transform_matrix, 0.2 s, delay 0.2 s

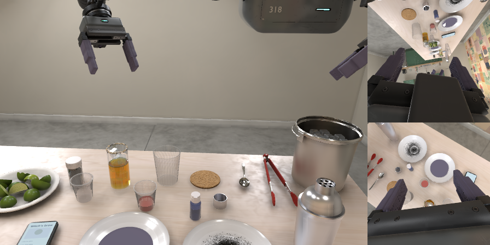R 333 -489 402, 51 38 -77, 67 -74 9, 94. L 314 46 393, 3 -72 -70, 93 -24 29, 94. Base. Camera 993 -275 545, -92 -7 -40, -7 100 0
right matrix: 0.534 0.673 0.512 0.333 0.562 -0.735 0.380 -0.489 0.632 0.085 -0.770 0.402; gripper: 0.094
left matrix: 0.373 0.927 0.034 0.314 0.656 -0.237 -0.716 0.046 -0.656 0.290 -0.697 0.393; gripper: 0.094
base: 0.000 0.000 0.000

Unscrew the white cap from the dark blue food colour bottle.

left matrix: 0.373 0.927 0.034 0.314 0.656 -0.238 -0.716 0.046 -0.656 0.290 -0.697 0.393
base: 0.005 -0.030 -0.097
